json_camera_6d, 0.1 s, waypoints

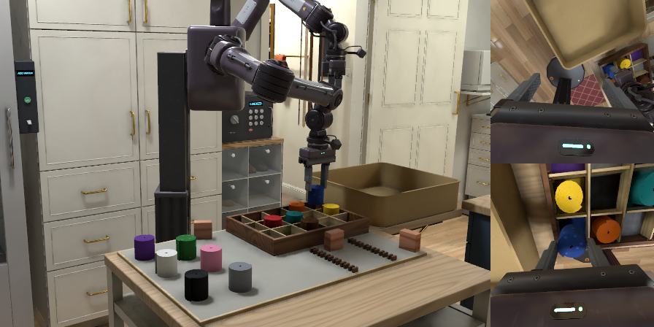R 219 68 1663, -2 98 21, -83 10 -55, 51. L 299 -226 1811, -1 98 21, 2 21 -98, 110. Base. Camera 523, 1 -98 -21
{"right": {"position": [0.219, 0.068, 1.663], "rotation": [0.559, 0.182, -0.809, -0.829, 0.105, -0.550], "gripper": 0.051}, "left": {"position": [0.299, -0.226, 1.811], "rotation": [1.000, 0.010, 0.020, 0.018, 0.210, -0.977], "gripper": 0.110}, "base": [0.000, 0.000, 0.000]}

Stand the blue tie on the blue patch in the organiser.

{"right": {"position": [0.217, 0.107, 1.670], "rotation": [0.560, 0.179, -0.809, -0.828, 0.108, -0.550], "gripper": 0.041}, "left": {"position": [0.299, -0.226, 1.810], "rotation": [1.000, 0.009, 0.020, 0.018, 0.209, -0.978], "gripper": 0.110}, "base": [0.000, 0.000, 0.001]}
